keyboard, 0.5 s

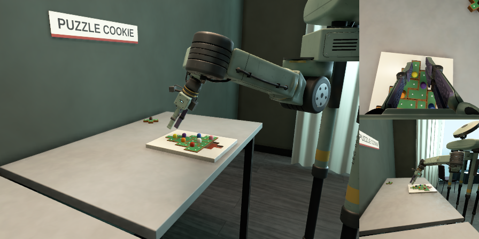R -28 261 997, -44 87 22, 43 -1 90, 30. Base. Camera 336, 0 24 97, 100 0 0

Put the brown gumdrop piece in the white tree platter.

> a47 r24 w117 q7
